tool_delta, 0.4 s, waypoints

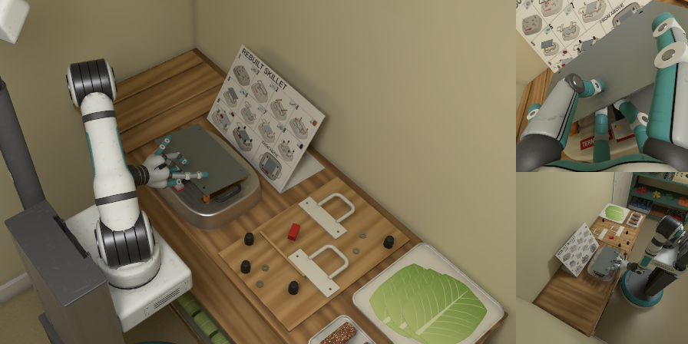R -169 1429 1275, 74 34 58, -25 94 -23, 0, tips 0 -7 143, 89 -29 145, 5 6 143, -5 6 143, -99 -32 140. Base. Camera 1556, 3 75 66, 100 -4 0

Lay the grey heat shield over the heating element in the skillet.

R500506503482500499517t500520485i500500500m484479477r517479477l500500500
